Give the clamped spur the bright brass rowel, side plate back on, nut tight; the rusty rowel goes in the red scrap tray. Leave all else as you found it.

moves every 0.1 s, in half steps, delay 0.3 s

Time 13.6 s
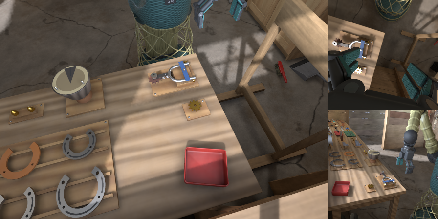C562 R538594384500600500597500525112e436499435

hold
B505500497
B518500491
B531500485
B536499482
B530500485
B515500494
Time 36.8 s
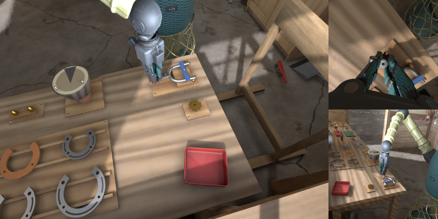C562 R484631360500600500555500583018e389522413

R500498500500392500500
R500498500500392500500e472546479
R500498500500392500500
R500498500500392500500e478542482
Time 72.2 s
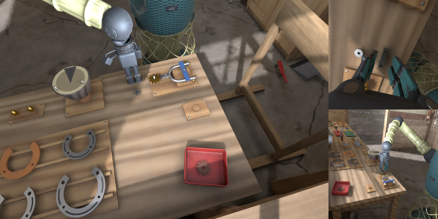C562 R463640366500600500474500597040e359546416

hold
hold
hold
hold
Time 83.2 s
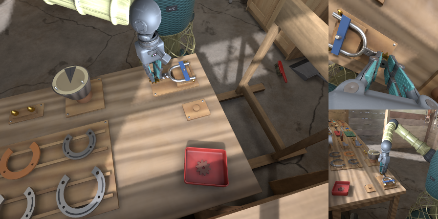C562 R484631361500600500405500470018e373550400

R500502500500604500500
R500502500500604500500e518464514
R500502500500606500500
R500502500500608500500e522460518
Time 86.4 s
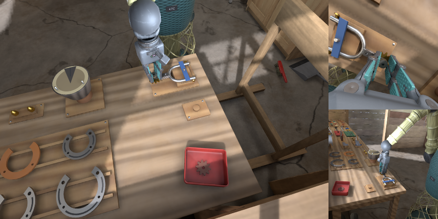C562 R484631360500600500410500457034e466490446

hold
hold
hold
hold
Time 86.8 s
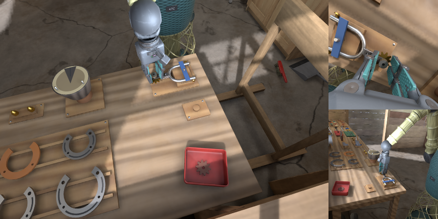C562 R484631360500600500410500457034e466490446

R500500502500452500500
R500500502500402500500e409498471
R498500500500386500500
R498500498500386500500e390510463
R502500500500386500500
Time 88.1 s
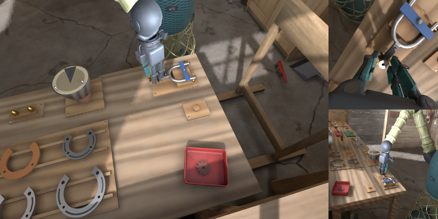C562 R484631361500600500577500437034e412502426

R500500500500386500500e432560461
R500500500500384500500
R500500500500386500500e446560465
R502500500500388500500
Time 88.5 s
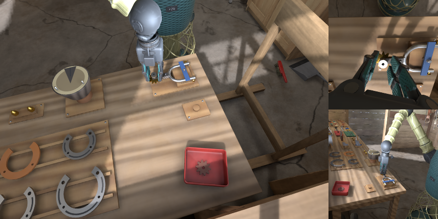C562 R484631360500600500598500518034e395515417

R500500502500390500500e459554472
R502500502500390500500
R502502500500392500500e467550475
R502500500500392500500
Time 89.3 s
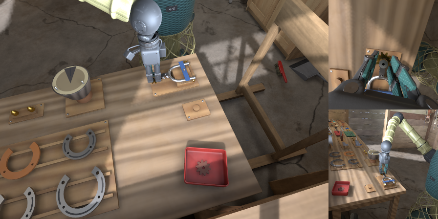C562 R484631360500600500470500595034e378537405

R500500500500396500500e486536485
R502500500500396500500
R502500500500396500500e488536485
R502498500500396500500
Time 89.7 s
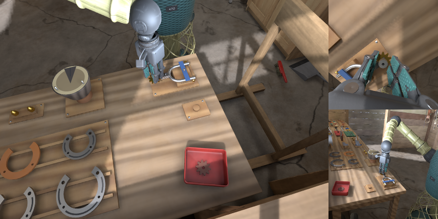C562 R484631360500600500410500544034e375546402

R500500500500396500500e491532487
R500500502500400500500
R500500502500434500500
R502500500500476500466
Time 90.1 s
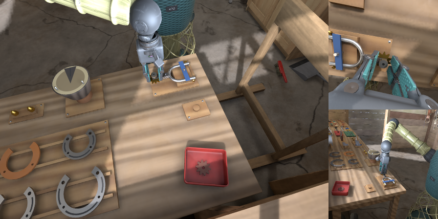C562 R484631360500600500406500467034e372553399

hold
hold
hold
hold
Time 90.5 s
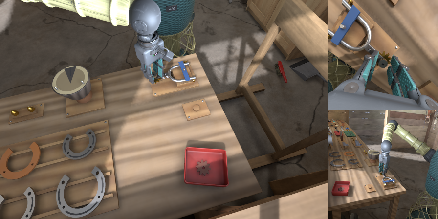C562 R485631360500600500426500433022e372555398

hold
R500500500500544500500e502492504
R500500500500590500500
R500500500500604500500e509472511
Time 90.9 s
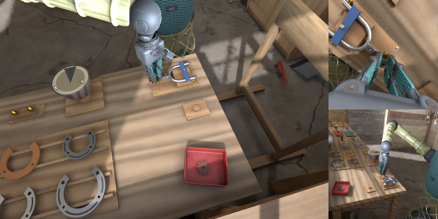C562 R484631361500600500425500433018e372555398

R500500500500606500500
R500500500500604500500e511472511
R500500500500604500500
R500500500500606500500e514466515
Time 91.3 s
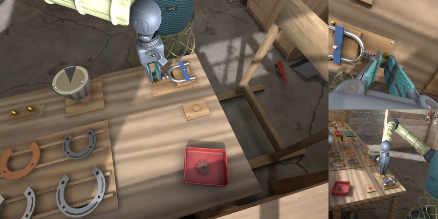C562 R484631360500600500401500490018e373549401

R500500500500604500500
R500500500500606500500e518464514
R500500500500608500500
R500500500500608500500e524458518
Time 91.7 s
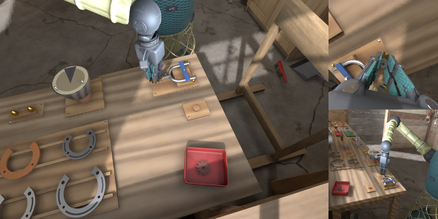C562 R484631360500600500423500564018e376541404

R500500500500610502500
R500500500500610500500e530454521
R500500500500608500500
R500500500502608500500e537452524
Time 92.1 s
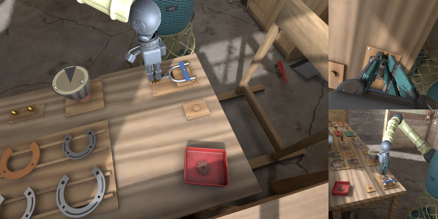C562 R484631360500600500494500600018e381532408

R500500500502612502500e543448528
R500500500500614502500e549444529
R500500500500616502500
R500500500500616500500e564440536
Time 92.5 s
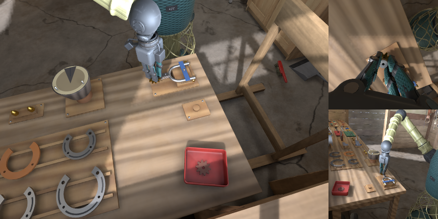C562 R484631360501600500570500572018e389521413

R500500500500616502500
R500500500500614502500e576444538
R502500500500614502500
R500500500500614500500e589448541
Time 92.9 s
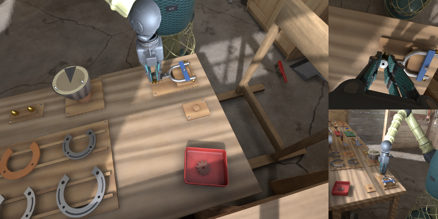C562 R484631360501600500600499492018e403508421

R500500500500616502500
R500500500500616502500e601458542
R502500500500614502500
R502500500500614502500e607472541
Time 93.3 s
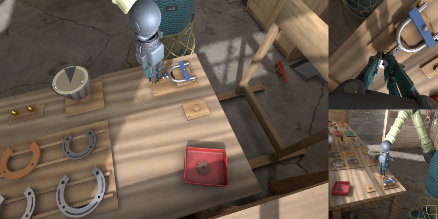C562 R484631360501600500558500419018e421497430

R502500500500614502500
R502500500502616502500e611484539
R500500500502614502500
R500500500500608502500e606496533
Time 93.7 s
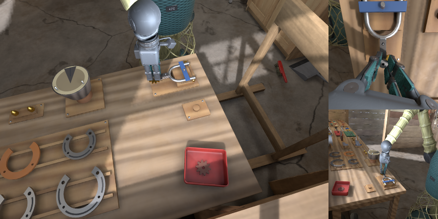C562 R484631360501600500474500403018e443491439

R502500500500570502500
R502500500500526502516
hold
hold
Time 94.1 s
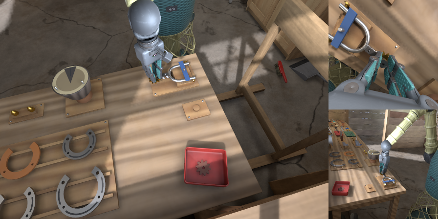C562 R484631360501600500412501452018e462490445

hold
hold
hold
hold
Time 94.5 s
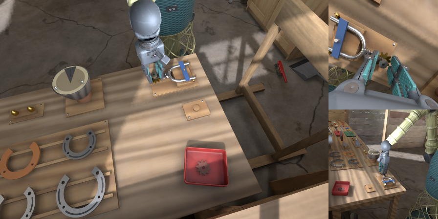C562 R484631360500600500410500457034e464490445

R500500502500452500500
R500500502500402500500e409500471
R498500500500386500500
R498500498500386500500e392512463
R502498500500386500500
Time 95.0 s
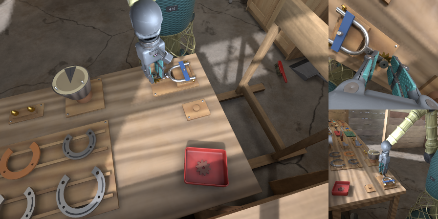C562 R484631361500600500431500427034e454490442

R500498500500386498500e391526459
R500500500500386498500e393532459
R500500500500386500500e399540456
R500500502500386500500
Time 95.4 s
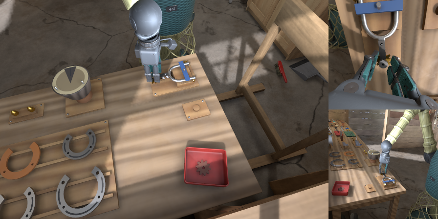C562 R484631360500600500511500401034e431494434

R500500502500386500500e409550457
R500500500500386500500
R500500498500386500500e419560456
R502500500500384500500
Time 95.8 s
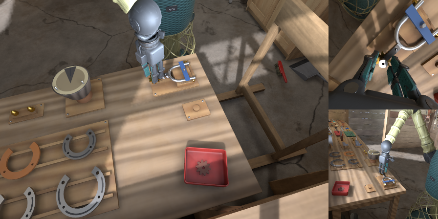C562 R484631361500600500583500445034e410503425

R502500502500386500500e434560462
R502500502500386500500
R500500500500386500500e448560467
R500500500500386500500
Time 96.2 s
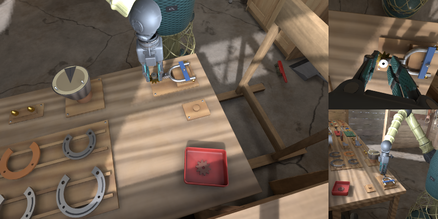C562 R484631360500600500596500529034e394516416

R500502500500390500500e461554472
R502500502500390500500
R500500502500390500500e469550475
R500500500500392500500
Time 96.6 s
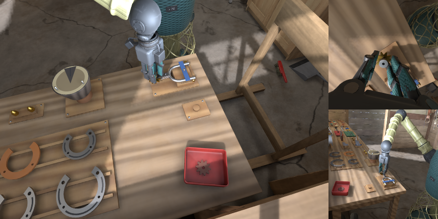C562 R484631360500600500541500591034e384528410

R500502500500392500500e478546478
R502500500500392500500
R502500502500392500500e482542482
R502500500500394500500
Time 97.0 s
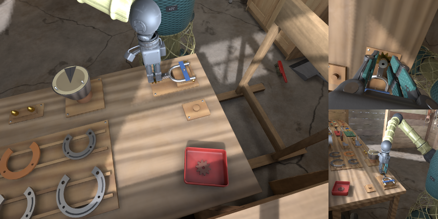C562 R484631360500600500461500592034e378538405

R500500500500396500500e486536485
R500500500500396500500
R500500502500394500500e489536487
R502500502500394500500
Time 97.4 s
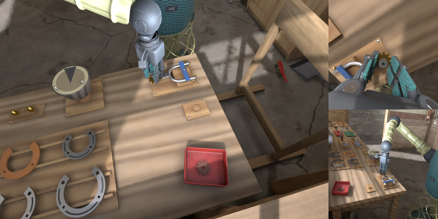C562 R484631360500600500406500535034e374546401

R502500500500396500500e491532487
R502498500500400500500
R500500500500436500500
R500502500500476500466
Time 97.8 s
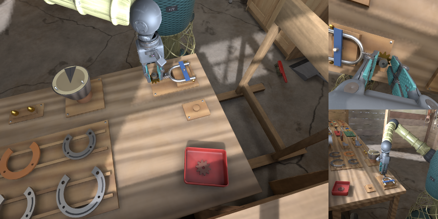C562 R485631360500600500409500458034e372553399

hold
hold
hold
hold
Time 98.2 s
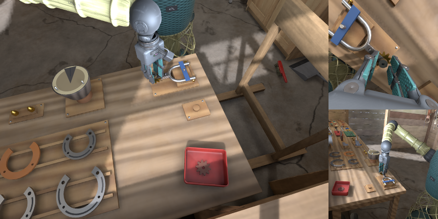C562 R485631360500600500426500433019e371555398

hold
R500498502500544500500e502492504
R500498502500588500500
R500498502500604500500e509472511
R500498502500606500500
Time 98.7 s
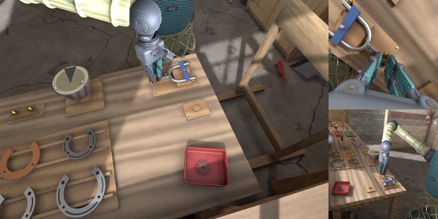C562 R484631360500600500423500436019e372555398

R500498502500606500500e511470511
R502498502500606500500
R502498502500606500500e513466513
R502498502500604500500
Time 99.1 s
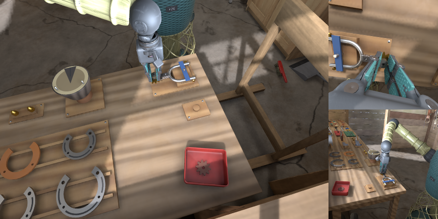C562 R484631360500600500400500509019e374548401

R502498500500604500500
R502498500500608500500e520462516
R502498500500610500500
R502498500500610500500e524456520
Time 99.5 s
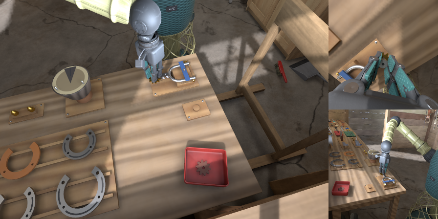C562 R484631360500600500437500577018e377540404

R502498500500610500500
R502498500500610500500e530452523
R502498500500610500500
R502498500500612500500e539448528
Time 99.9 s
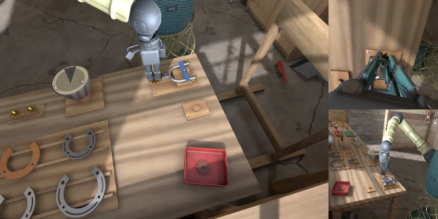C562 R484631361500600500514500599018e382530408

R502498500500614500500
R502498500500616500500e552442533
R502498500500616500500
R500498500500616500500e566442538
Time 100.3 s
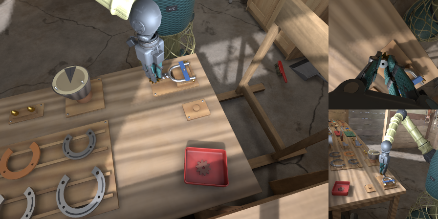C562 R484631361500600500584500555018e391519415

R500498500500616500500
R500498500500616500500e580444540
R500498500500614502500
R500498500502614502500e593452541
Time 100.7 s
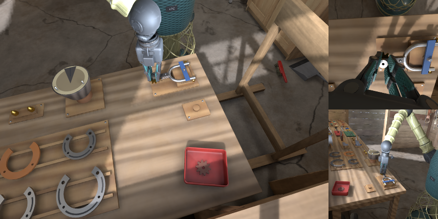C562 R484631361501600500596499471018e405506423

R502498500502614502500
R500498500500616502500e603462542
R500498500500614502500
R500498500500614502500e609474539
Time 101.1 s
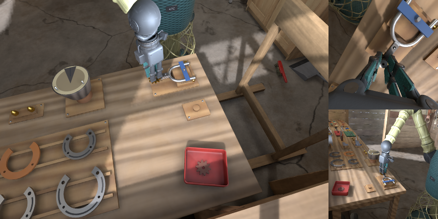C562 R484631360501600500539500408018e424496432

R500498502502614502500
R500500502502616502500e612488537
R502500500502610502500
R502498500500570502500
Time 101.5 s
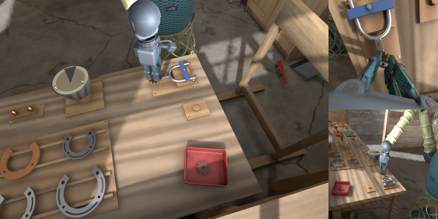C562 R484631360501600500454500411018e446490440

R502498500500526502516e527502509
hold
hold
R502500502
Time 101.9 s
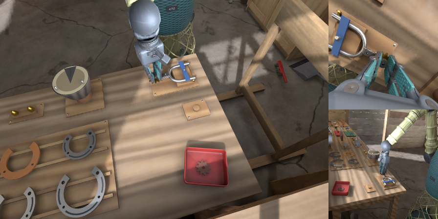C562 R484631360501600500410500457018e461490445

hold
hold
hold
hold
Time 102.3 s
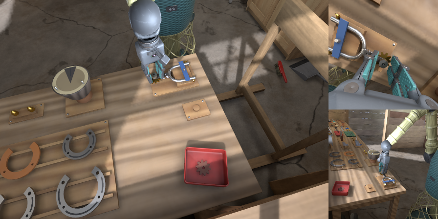C562 R484631360500600500410500457035e461490445

R500500500500450500500
R500500500500402500500e410502469
R496500500500386500500e390508463
R498500500500386500500
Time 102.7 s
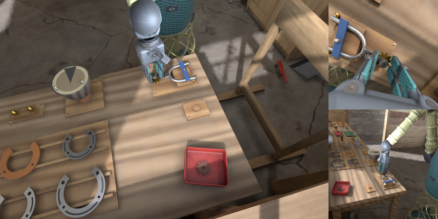C562 R484631361500600500417500444035e458490444

R502500502500384500500e393522461
R502498500500384500500
R498500498500386500500e395534458
R500500500500386500500
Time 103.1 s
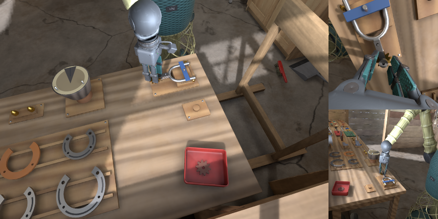C562 R484631361500600500489500401035e435493436

R502500500500386500500e401548456
R500500502500386500500
R500500500500386500500e413556459
R500500500500386500500
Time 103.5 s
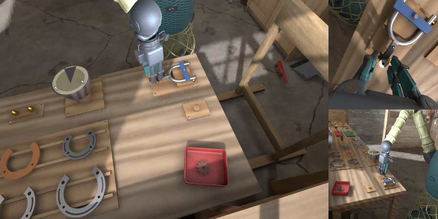C562 R484631360500600500569500428035e413501426

R500500500502386500500e430560461
R502500502502384500500
R502500500500386500500e442560464
R502500500500386500500
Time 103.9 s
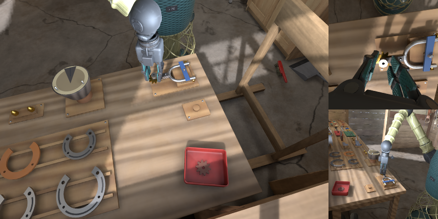C562 R484631360500600500600500507035e396514418

R500500500500388500500e455556470
R500500502500388500500
R500500502500390500500e466550477
R502500500500392500500
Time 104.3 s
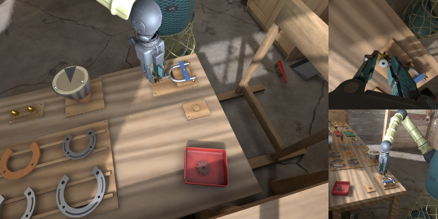C562 R484631360500600500559500581035e385526410

R502502500500390500500e474548479
R502500502500390500500
R500500500500392500500e478542482
R500500500500394500500
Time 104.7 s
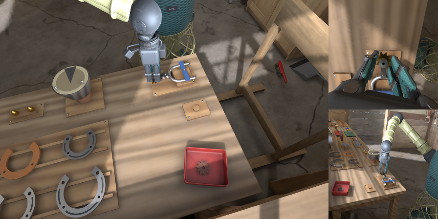C562 R484631360500600500480500598035e379537406

R500500500502394500500e484538484
R502500502500396500500
R502500500500396500500e486534485
R502500502500396500500
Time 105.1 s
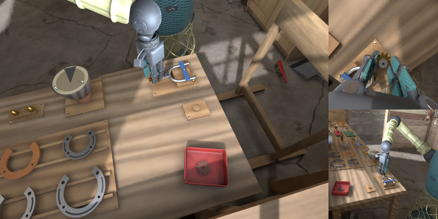C562 R484631360500600500415500553035e375545402

R500500500500394500500e489534487
R500500500500396500500
R500500500500400500500
R502500500500436500500e495520492
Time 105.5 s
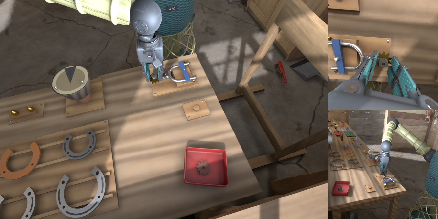C562 R485631360500600500403500476035e372552399

R502500502500476500465
hold
hold
hold
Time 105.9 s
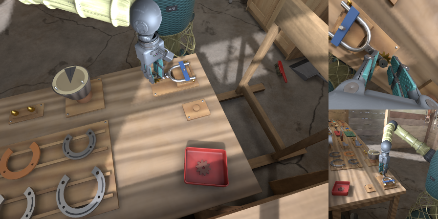C562 R485631360500600500425500434034e371557398

hold
hold
R502500500500544500500
R502500500500588500500e507476509
R502500500500604500500
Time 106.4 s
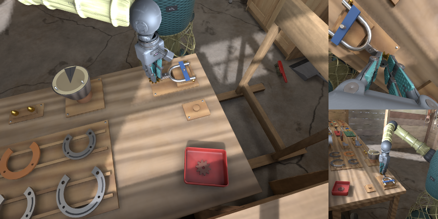C562 R484631361500600500425500434018e371556398

R500500500500606500500e509470511
R500500500500606500500
R500500500500606500500e511468513
R502500500500606500500
